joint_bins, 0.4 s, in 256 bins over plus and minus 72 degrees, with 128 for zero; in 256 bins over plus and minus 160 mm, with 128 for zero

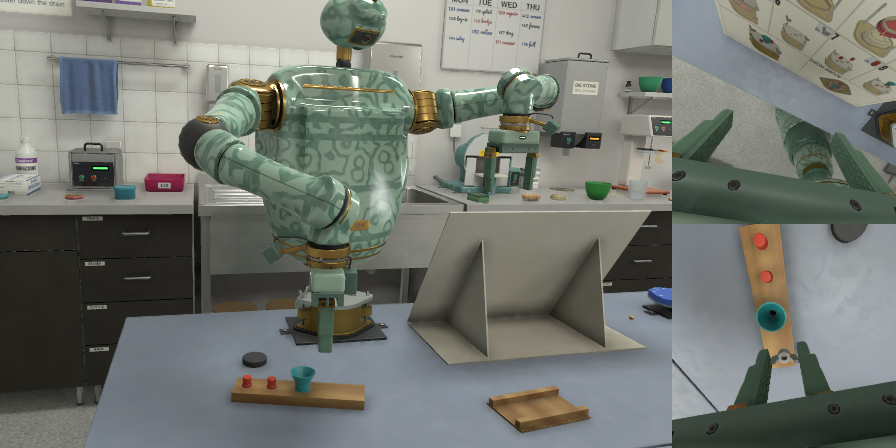R joints 78 39 -91 67 -124 90 -61, 553 -305 96, 1 0 -100, -90 44 -1, 30. L joints 114 56 -103 121 135 -106 97, 383 240 296, 0 0 -100, 0 -100 0, 110. Torso joints 426. Base. Camera 1243 -685 443, -85 48 -20, 48 87 4

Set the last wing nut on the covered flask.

135 137 126 166 122 138 144 61 128 128 128 128 128 128 128 255 128 128 128 128
